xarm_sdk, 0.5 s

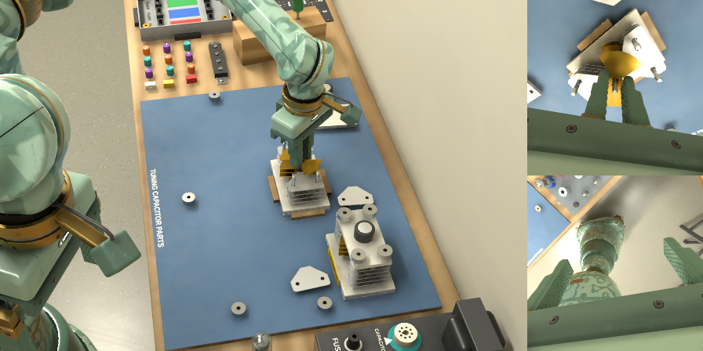R 385 -221 1308, 0 0 -100, 0 -100 0, 110. L 455 363 949, 0 0 -100, -39 -92 0, 16. Base. Camera 663 -512 1864, -20 65 -73, 95 30 0
right.set_servo_cartesian([385.1, -220.6, 1307.9, -180.0, 0.3, 0.0])
right.set_gripper_position(850)
left.set_servo_cartesian([455.2, 363.5, 949.5, 180.0, 0.0, -22.8])
left.set_gripper_position(127)
base.move(0.0, 0.0, 0.0)

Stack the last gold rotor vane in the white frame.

left.set_servo_cartesian([454.6, 363.2, 943.7, 180.0, 0.0, -22.9])
left.set_gripper_position(1)
